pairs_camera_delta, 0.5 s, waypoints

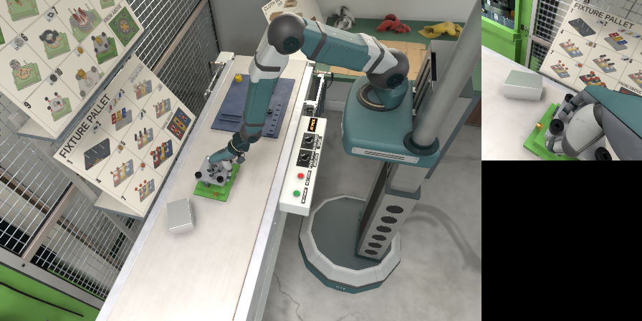R -78 65 1196, 1 83 55, -95 -17 26, 24, tips 15 20 124, 15 74 126, 6 44 74. Base. Camera 1077, -12 -60 -79

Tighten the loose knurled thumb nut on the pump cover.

position x=+2 y=+3 z=-4 rotation rx=+9.7 ry=-9.1 rz=-12.5 grip=+1 thumb thumb_x=+0 thumb_y=+0 thumb_z=+0 index index_x=+0 index_y=+0 index_z=+0 middle middle_x=+0 middle_y=+0 middle_z=+0 | base forward=+0 left=+0 turn_left=+0.0
